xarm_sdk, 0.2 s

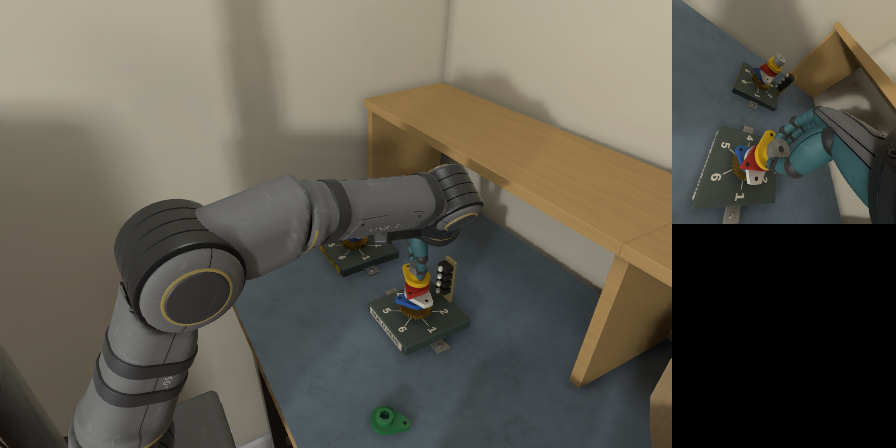R 519 121 120, -1 0 -100, 48 87 -1, 22, tips 11 21 104, 20 55 105, 5 56 105. Base. Camera 166 -340 584, 35 76 -55, 89 -44 -4
arm.set_servo_cartesian([519.3, 120.7, 119.5, -179.7, -0.3, 151.0])
arm.set_gripper_position(229)
arm.move_thumb(11.3, 21.1, 104.5)
arm.move_index(20.1, 55.1, 105.0)
arm.move_middle(5.2, 55.7, 105.0)
base.move(0.0, 0.0, 0.0)

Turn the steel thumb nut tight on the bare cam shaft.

arm.set_servo_cartesian([519.3, 120.4, 119.4, -179.8, -0.1, 117.3])
arm.set_gripper_position(70)
arm.move_thumb(15.1, 48.3, 94.3)
arm.move_index(18.2, 43.1, 100.9)
arm.move_middle(4.4, 43.4, 99.6)
base.move(-0.2, 0.0, 0.0)
